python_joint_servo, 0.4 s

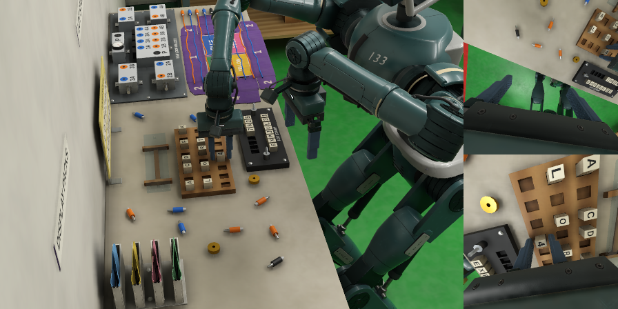R joints 108 18 -117 93 -73 69 -12, 467 -60 34, 0 -1 -100, 98 -18 0, 31. L joints 129 49 -101 115 -59 97 -115, 360 188 239, 0 0 -100, 0 -100 0, 110. Torso joints 289. Base. Camera 830 1209 1083, -23 -75 -62, -95 31 -2
right.servo_j([1.882, 0.322, -2.050, 1.619, -1.278, 1.200, -0.218])
right.gripper.move(0.031)
left.servo_j([2.258, 0.854, -1.755, 2.001, -1.024, 1.696, -2.000])
left.gripper.move(0.110)
torso.move(0.289)
base.move(0.000, 0.000, 0.000)

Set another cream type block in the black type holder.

right.gripper.move(0.000)
